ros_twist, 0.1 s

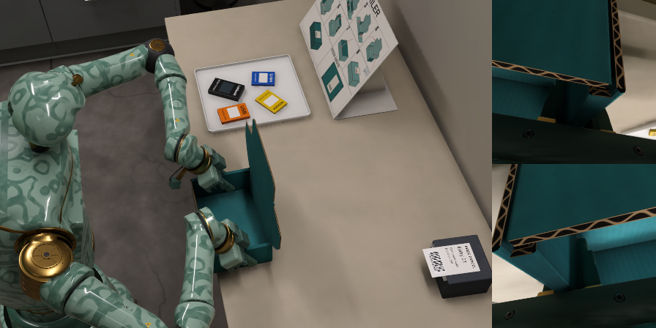R 540 -164 27, 52 2 -86, -2 100 0, 9. L 527 70 29, 52 1 -85, -2 100 0, 19. Base. Camera 387 -1004 1483, 11 61 -79, 98 -20 -2

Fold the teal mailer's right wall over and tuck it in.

right_twist: {linear: {x: -0.001, y: 0.000, z: 0.009}, angular: {x: 0.00, y: 0.00, z: 0.00}}
right_gripper: {position: 0.026}
left_twist: {linear: {x: 0.018, y: -0.015, z: -0.001}, angular: {x: 0.04, y: -0.08, z: 0.00}}
left_gripper: {position: 0.000}
cmd_vel: {linear: {x: 0.000, y: 0.000}, angular: {z: 0.00}}
